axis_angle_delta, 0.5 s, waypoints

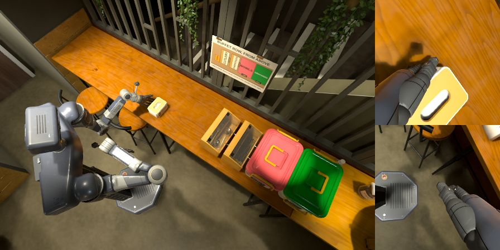R 169 -48 229, -35 -47 -81, 49 64 -59, 30, tips 55 104 74, 27 143 97, 4 154 101, -18 145 97, -40 123 85. L 519 328 112, 68 -62 -39, -12 -62 77, 28, tips 55 -104 74, 26 -141 100, 5 -154 102, -18 -144 98, -40 -123 85. Base. Camera 470 -509 1391, 14 40 -91, 91 -42 -4

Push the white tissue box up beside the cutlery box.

right position: 0.0 0.0 0.0; rotation: -0.97 -0.23 0.09 0.1; gripper: 2.9; thumb: 0.0 0.0 0.0; index: 0.0 0.0 -0.1; middle: -0.1 0.1 -0.2; ring: 0.0 0.0 0.0; little: 0.0 0.0 0.0
left position: 3.2 -5.7 -0.2; rotation: 0.03 0.34 0.94 0.4; gripper: 2.9; thumb: 0.0 0.0 0.1; index: 0.0 -0.3 -0.4; middle: 0.0 0.1 0.1; ring: 0.0 0.1 0.1; little: 0.0 0.1 0.0
base: 0.0 0.0 0.0
